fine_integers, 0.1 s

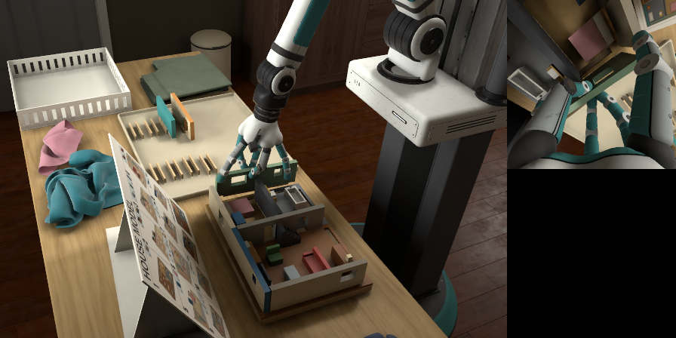R 496 25 101, 21 0 -98, -1 -100 0, 9, tips 0 -12 147, 89 -29 145, 7 11 146, -7 11 146, -89 -29 145. Base. Camera 920 954 867, -34 -73 -60, -92 40 3
49644,2491,10072,31231,-204,3340,889,0,-1160,14653,8943,-2873,14510,706,1095,14567,-692,1065,14623,-8918,-2928,14524,0,0,0

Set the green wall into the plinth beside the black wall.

49745,2744,10040,31230,-200,3332,0,0,445,13649,8937,-2865,14517,306,-105,13867,-192,-335,13823,-8908,-2933,14531,3,-6,-3
